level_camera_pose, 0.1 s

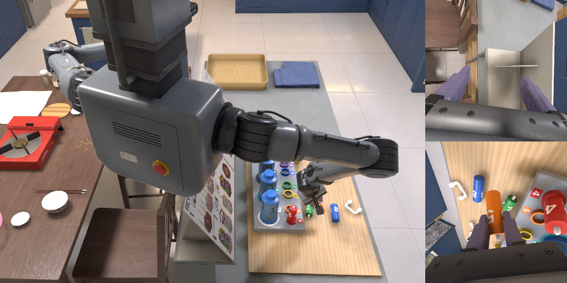R 371 1166 995, 33 88 33, -86 42 -28, 29. L -190 915 1468, 42 83 38, 91 -36 -21, 94. Base. Camera 1304, -2 65 76, 100 2 0
R593792499533588533414542472029 L453729617542583538591464479094 B500500500

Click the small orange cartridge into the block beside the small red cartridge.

R585788502522585548406532487000
